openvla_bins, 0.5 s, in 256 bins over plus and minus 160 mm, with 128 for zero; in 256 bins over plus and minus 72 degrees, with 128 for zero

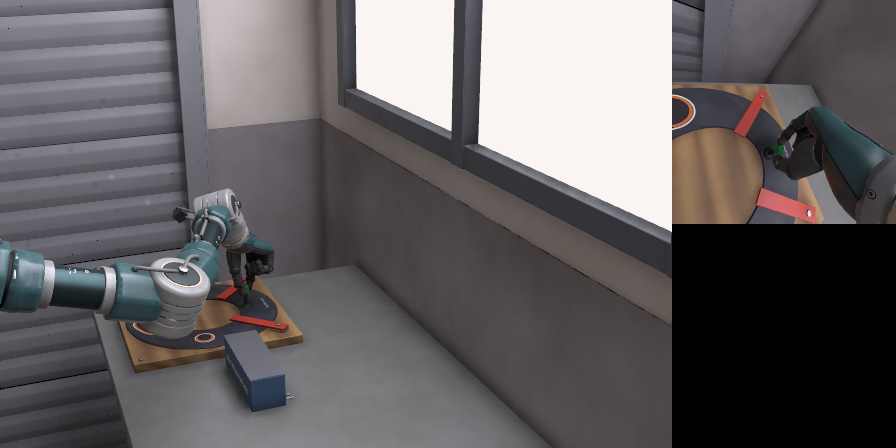R -180 126 1837, 2 94 33, 48 -30 83, 7, tips 14 30 124, 19 60 125, 7 44 72, -10 41 65, -21 39 58. Base. Camera 783, -2 -94 -33

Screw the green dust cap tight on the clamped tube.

128 128 128 128 128 128 0 131 140 127 127 116 125 128 128 128 128 128 128 128 128 128 128 128 128
